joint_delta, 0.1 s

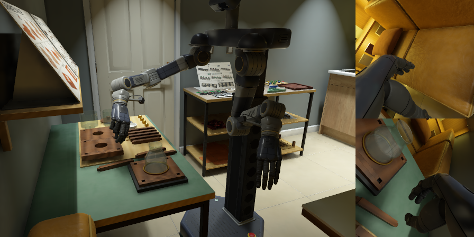R joints 7 69 -71 53 82 -54 -65, 620 66 138, 36 2 -93, -6 100 -1, 27, tips 15 26 124, 24 68 125, 6 68 125, -10 40 66, -21 39 60. L joints 84 -6 -8 123 17 -84 -27, 223 481 86, 0 0 -100, -70 -72 0, 96, tips 15 12 123, 21 -106 124, 4 -106 125, -13 -107 122, -28 -104 102. Torso joints 615. Base. Camera 810 1046 547, -41 -86 -32, -90 43 0

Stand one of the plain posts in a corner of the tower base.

R447484539356557472391499t500501500i500500500m500500500r500500500l500500500 B500500500
